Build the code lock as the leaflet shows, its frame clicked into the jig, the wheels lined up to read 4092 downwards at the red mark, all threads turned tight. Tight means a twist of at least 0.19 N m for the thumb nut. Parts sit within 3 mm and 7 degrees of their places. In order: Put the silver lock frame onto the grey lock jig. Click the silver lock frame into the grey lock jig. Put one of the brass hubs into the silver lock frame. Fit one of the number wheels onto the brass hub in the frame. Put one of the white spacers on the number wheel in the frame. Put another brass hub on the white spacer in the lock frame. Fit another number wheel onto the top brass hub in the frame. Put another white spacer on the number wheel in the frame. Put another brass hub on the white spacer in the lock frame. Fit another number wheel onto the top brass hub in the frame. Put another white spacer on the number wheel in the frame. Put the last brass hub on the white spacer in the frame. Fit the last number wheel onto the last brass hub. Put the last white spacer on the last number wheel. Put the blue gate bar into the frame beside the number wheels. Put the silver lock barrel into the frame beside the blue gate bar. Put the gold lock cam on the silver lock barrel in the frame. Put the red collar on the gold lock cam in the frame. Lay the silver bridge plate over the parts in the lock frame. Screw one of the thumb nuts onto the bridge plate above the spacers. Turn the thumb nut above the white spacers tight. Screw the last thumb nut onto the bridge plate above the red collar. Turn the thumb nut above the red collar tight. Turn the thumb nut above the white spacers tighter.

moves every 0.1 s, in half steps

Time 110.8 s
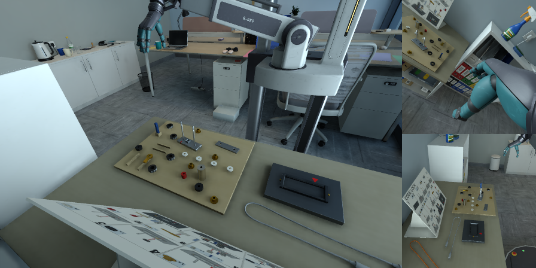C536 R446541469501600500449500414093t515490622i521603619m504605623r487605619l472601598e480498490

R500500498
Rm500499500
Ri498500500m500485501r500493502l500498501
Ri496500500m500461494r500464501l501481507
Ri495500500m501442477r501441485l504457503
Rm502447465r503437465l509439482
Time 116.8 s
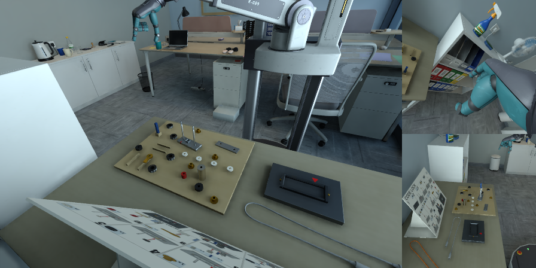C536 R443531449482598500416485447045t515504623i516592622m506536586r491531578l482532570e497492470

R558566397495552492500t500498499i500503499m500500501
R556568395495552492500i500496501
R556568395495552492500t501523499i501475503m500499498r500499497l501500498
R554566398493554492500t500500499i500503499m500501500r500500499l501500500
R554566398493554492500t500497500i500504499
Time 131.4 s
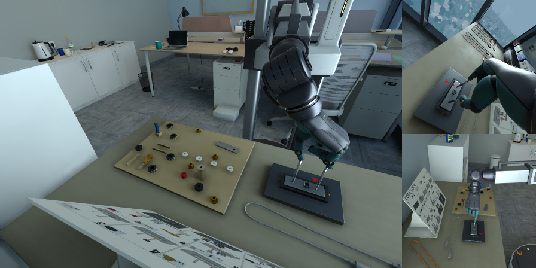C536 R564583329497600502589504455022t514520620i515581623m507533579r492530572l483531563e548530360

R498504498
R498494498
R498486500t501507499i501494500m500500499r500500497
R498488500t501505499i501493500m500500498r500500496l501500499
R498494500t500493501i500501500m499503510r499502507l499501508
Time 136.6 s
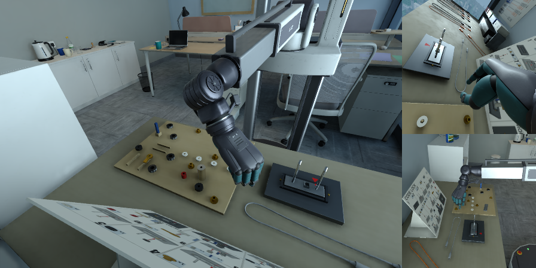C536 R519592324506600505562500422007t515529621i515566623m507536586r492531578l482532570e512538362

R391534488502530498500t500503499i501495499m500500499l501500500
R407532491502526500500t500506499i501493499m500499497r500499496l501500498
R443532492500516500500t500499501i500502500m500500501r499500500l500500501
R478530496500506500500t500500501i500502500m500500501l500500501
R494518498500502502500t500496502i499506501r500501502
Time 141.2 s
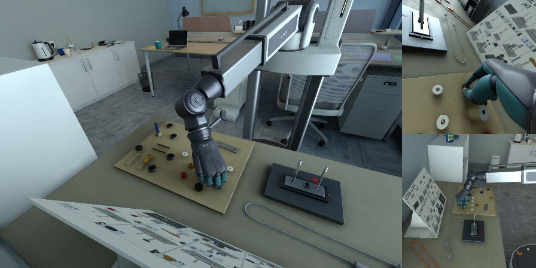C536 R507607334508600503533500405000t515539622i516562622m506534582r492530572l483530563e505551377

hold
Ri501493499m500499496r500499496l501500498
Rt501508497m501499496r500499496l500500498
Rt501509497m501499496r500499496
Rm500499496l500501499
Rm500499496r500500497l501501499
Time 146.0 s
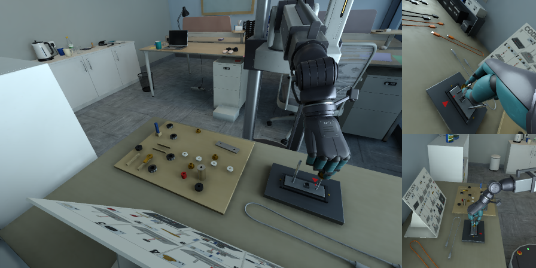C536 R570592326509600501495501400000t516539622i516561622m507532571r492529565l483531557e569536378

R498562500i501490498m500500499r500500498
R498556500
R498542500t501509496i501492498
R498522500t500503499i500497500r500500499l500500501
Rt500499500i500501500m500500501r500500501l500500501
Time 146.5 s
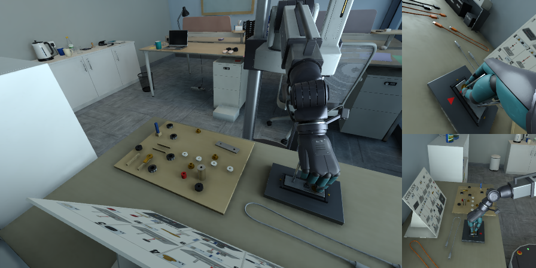C536 R570603327509600501495501400000t516539622i516562622m507532570r492529565l483531557e569546378

hold
Rt500499500i500501500
Ri500501500r500500499
Rt500497500i499503501
Rt500492500i499506501m500501503r500500503l500500503
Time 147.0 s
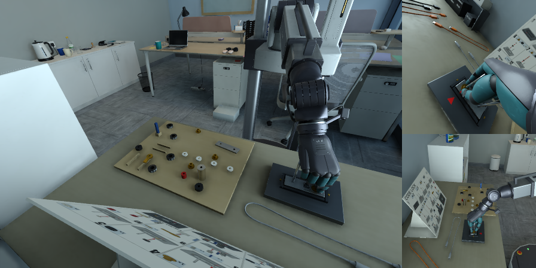C536 R570603327509600501495501400000t516536622i515565623m507532571r492529565l483531558e569546378

Rt499492500m500502506r499500505l500500505
Ri500502500m500501506r499502509
Ri500499500m500500508l500501508
Ri500498500m500501507r500502506l500501505
Rm500501506r500501504l499501507
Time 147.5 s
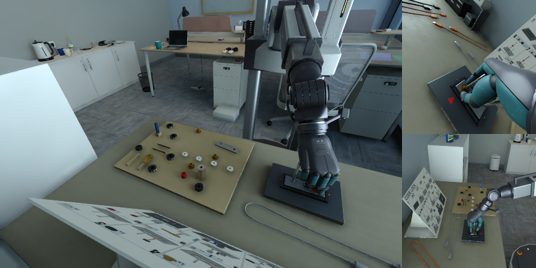C536 R570603327509600501495501400006t515529622i515568623m507534581r492531575l483531566e569546378

Rm499501504l500500504
Rm499502504l500501504
hold
hold
R498480500
R498458500
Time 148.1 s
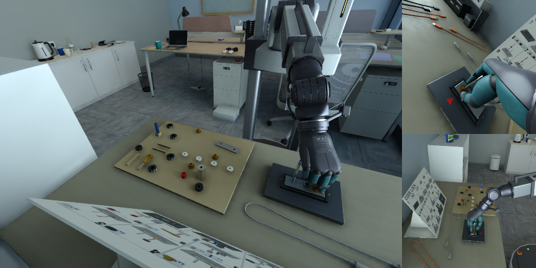C536 R570599327509600501495501400007t515529622i515567623m506536586r492531578l482532570e569545378

R498436500
R498420500t500499500
R494416502t500495500i500504500
R483426509500500498500t500494500i500505500
R448460530
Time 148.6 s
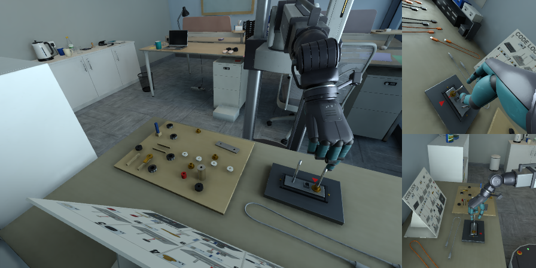C536 R568580328509600500495501400014t515525622i515570623m506536586r492531578l482532570e568528380

R412496553
R391514569
R385516573
R383516573
R383518573
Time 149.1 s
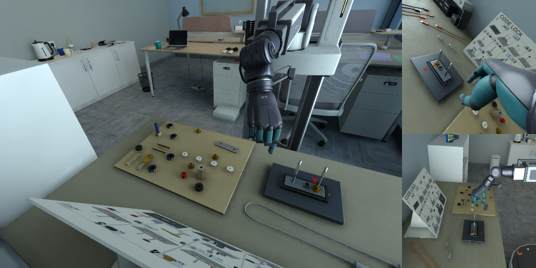C536 R542582345510599500495500400016t515523622i515571623m506536586r492531578l482532570e546530395

R383518573
R383516573
R383516573
R383518573
R385518571
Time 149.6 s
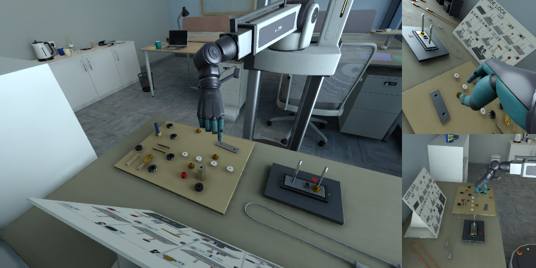C536 R507587368511599499495500400016t515523622i515571623m506536586r492531578l482532570e520534411

R385518571502500502500
R385518571
R383516571
R385516571
R395518566
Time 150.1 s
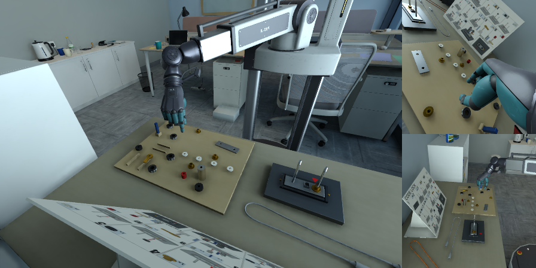C536 R476592388510599500495500400016t515523622i515571623m506536586r492531578l482532570e493537426

R422526550
R452534530
R475538514
R490536503
R498522498
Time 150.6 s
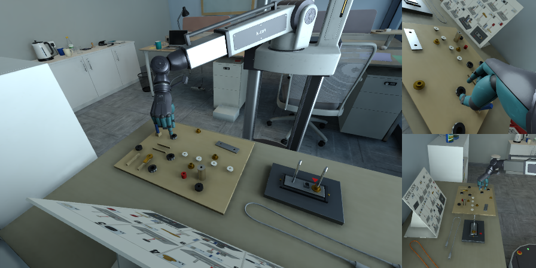C536 R466601394510599500495501400016t515523622i515571623m506536586r492531578l482532570e481545432

R500508498
hold
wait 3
R500500496
hold
hold
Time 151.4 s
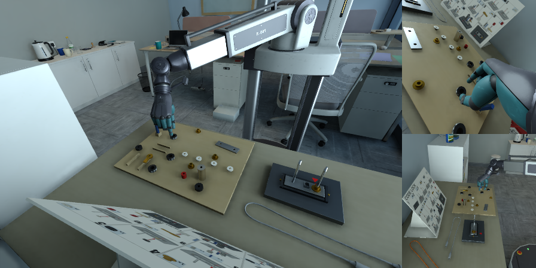C536 R466601393510600500495501400016t515523622i515571623m506536586r492531578l482532570e481546432

hold
R500488500500506500500
R498478504500514500500
R497484512500538500500
R495496518500564500500
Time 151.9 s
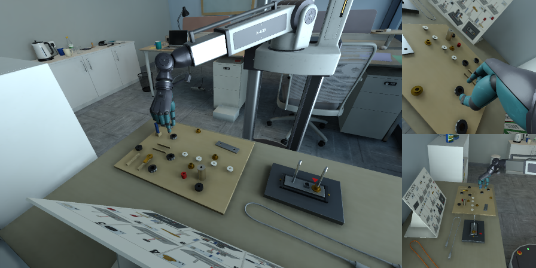C536 R466598395510600498474501403016t515523622i515571623m506536586r492531578l482532570e485543434

R494500523500580500500
R492500525500586502500
R492500527502588502500
R494498527502590502500
R494498525500590502500
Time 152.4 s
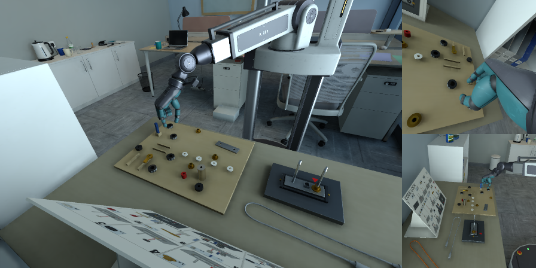C536 R464598402507600493416502445016t515523622i515571623m506536586r492531578l482532570e503542435

R492500525500588502500
R490500525502588502500
R490500523502590502500
R492498523502590502500
R492498525504588500500
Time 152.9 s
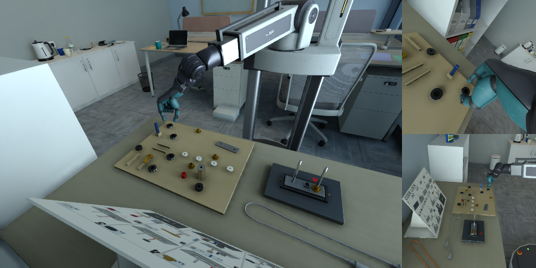C536 R462597410498600491406501534016t515523622i515572623m506536586r492531578l482532570e510542424

R492500523504584500500
R491502519504572502500
R495514512502546500500
R496524504502522500500
R498518500502508500500
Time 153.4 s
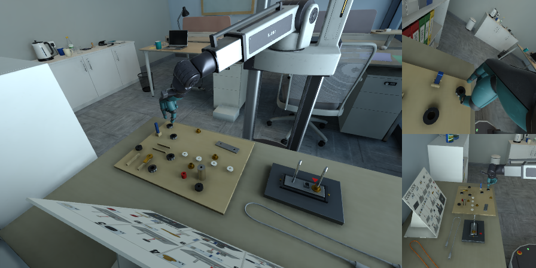C536 R460600414494600494430500572016t515523622i515572623m506536586r492531578l482532570e504544415

hold
R500502498
hold
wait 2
R500512500500510500500
R500526500500518500500t500504500
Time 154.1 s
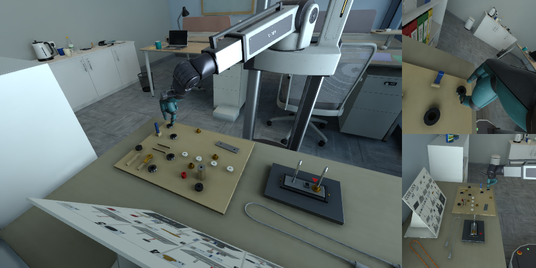C536 R460601414494600494431500573016t515523622i515572623m506536586r492531578l482532570e504546414

R498532498502514498500t500507500i500497500
R498528498
R500516500t500506500i500497500
R500506500t500505500i500496500
Rt500500499i500499500
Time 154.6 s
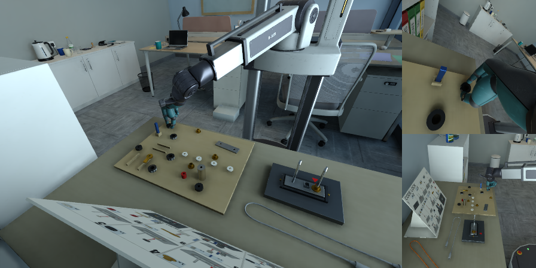C536 R460607414494600495437500578008t515530623i515569623m506536586r492531578l482532570e502551412

R498504500500500500500t500505498i501496499m500499499r500500498l500500499
Rt500506497i501495499m501498496r500499496l501499497
Rt500508498i500494499l501499496
Rm500498496r500499496l502499496
Rt500506499m500498496r500499496l501499496
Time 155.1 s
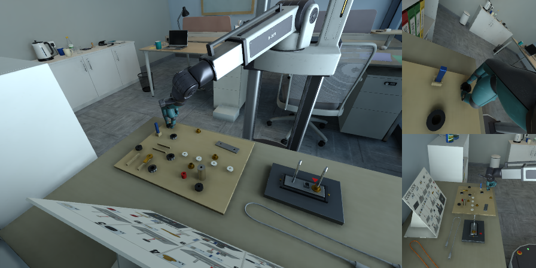C536 R460607414494600495437500578006t515531621i515568623m507535583r492530575l482531567e502551412

Ri501494499m500498496r500499496l501500497
Rm500499496r500499496l501500497
R500498498r500499496
R502486496
R505472492500494500500m500500497r500500497
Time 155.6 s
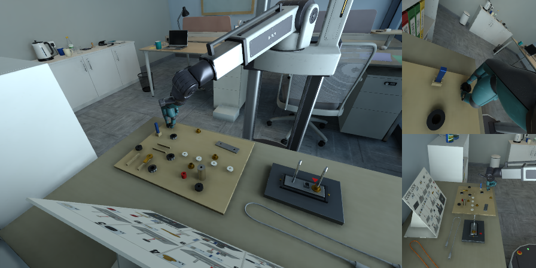C536 R460606413494600495437500578005t515530622i515568623m507533578r492529570l483531562e502550412

R528468468500478500500
R552470440500462500500
R570474418500450500500
R579478408500442500500
R583478403498438500500
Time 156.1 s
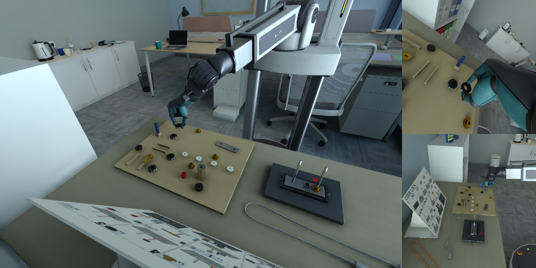C536 R475598397496600494413500550005t515530622i515568623m507533576r492529569l483531561e520543407

R583476403498438498500
R581478403498440498500
R581478403498438498500
R583478403498438498500
R583476403498438498500
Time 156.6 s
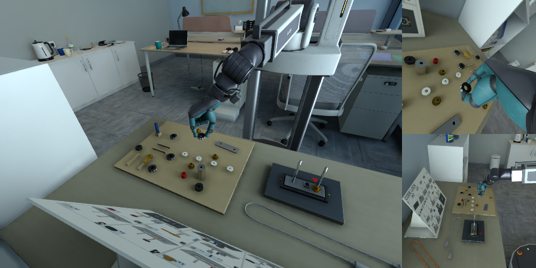C536 R496593373500600493400500500005t515530622i515568623m507533576r492529569l483531561e538537400

R583476401498438498500
R583478401498436498500
R581478402498438498500
R581476402498438498500
R583476407498438496500
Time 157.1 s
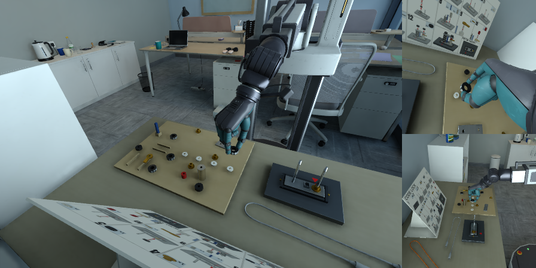C536 R521586344505600495420501440005t515530622i515568623m507533576r492529569l483531561e549532389

R588476413498436496500
R595476428498436498500
R604476446498436498500
R614474465498436496500
R617476481500436496500
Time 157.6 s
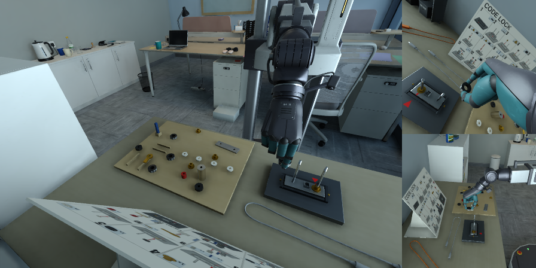C536 R546580328507600499462501407005t515530622i515568623m507533576r492529569l483531561e558527379

R606482490500442498500
R590488491500452496500
R558502494500468496500
R530516498500482496500
R510526499500492498500
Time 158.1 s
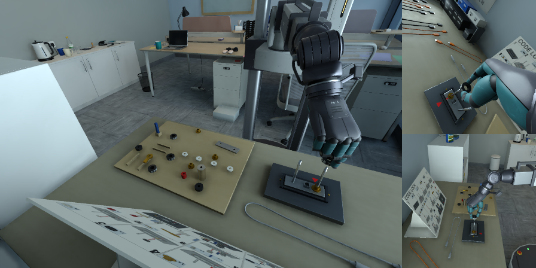C536 R569577326508600502504502400005t515530622i515568623m507533576r492529569l483531561e566526376

R504526498500496498500
R500518498
hold
hold
hold
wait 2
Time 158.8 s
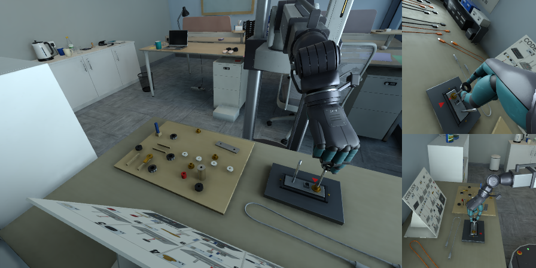C536 R570582326509600502507502400005t515530622i515568623m507533576r492529569l483531561e566529376

R496498502
hold
hold
hold
R498508500500498500500
R498518500502494500500
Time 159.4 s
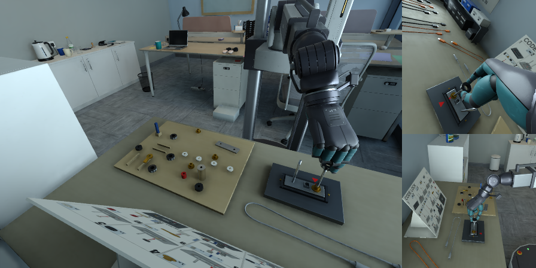C536 R570582326509600502507502400005t515530622i515568623m507533576r492529569l483531561e566529376

R498534500
R498548498
R498554498
R498554500
R498546500
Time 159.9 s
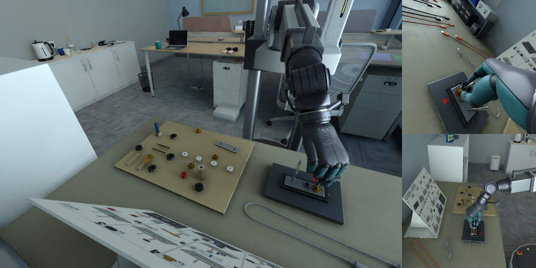C536 R570593326509600504509503400005t515530622i515568623m507533576r492529569l483531561e565539375

R498536500
R498520500
R498508500
R498504500
hold
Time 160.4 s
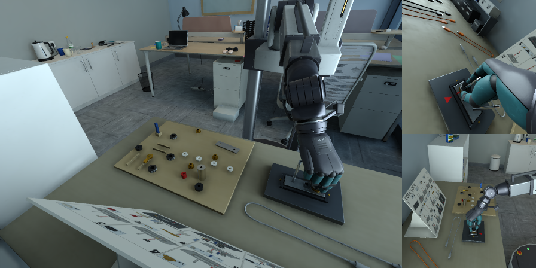C536 R570600326509600503509503400005t515530622i515568623m507533576r492529569l483531561e565544375

R498502500
hold
hold
hold
R498506500t501510497i501490498m500500499r500500497l500500499
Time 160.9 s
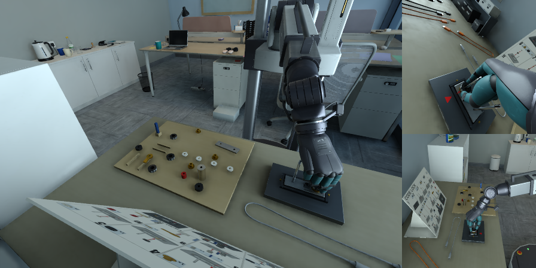C536 R570601326509600503509503400005t515531622i515568623m507533576r492529569l483531561e565544375

R498512500t501509498i501492499m500500498r500500498
R498510500t500503500i500497500m500500499r500500499
Rt500499500i500501500m500500501r500500501l500500501
hold
Rt500498500i500501500m500500501
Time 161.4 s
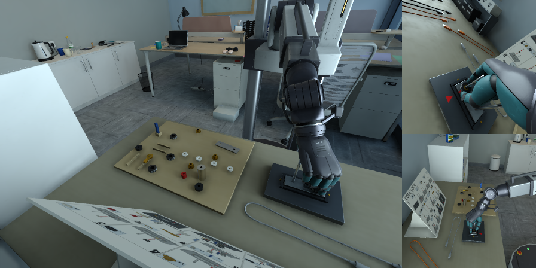C536 R570602326509600503509503400007t515529622i515569623m507533576r492529569l483531561e565546375

hold
Rt500497500i500503500
Ri500503500
Rt500495500i500503500m500501503r500501503l500500502
Rt500495500m500502505r499500504l500501504
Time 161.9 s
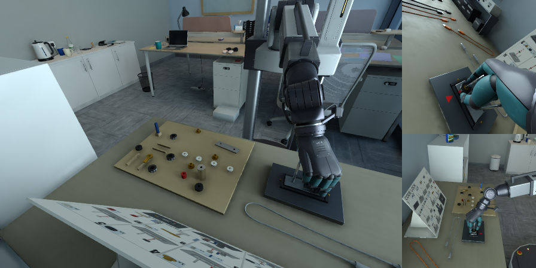C536 R570602326509600503509503400013t515525622i515572623m507534577r492529571l483531562e565546375

Rm500503505r499500505l500501505
Rm500502505r499501506l500501507
Rr500501503
Rm499501505r500501502
Rm499500504r500501501l500501502
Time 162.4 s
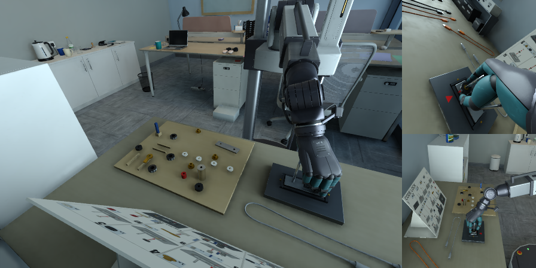C536 R570602326509600503509503400017t515522622i515573623m506536584r492531577l482531569e565546375

Rl500501502
Rm500500502
hold
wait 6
R498480500
R498458500
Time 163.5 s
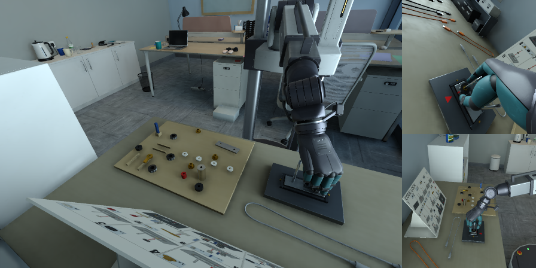C536 R570599326509600503509503400017t515522622i515573623m506536587r491531578l482532570e565544375

R498436500
R498420500t500502500i500496500
R494418500t500504500
R480432506
R443472520
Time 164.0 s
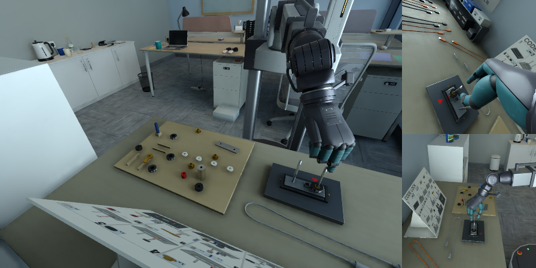C536 R567580327509600503509502400012t515526622i515569623m506536587r491531578l482532570e564528376

R406516535
R385540545498502500500
R379542547
R377542550500502500500
R377542548500502500500
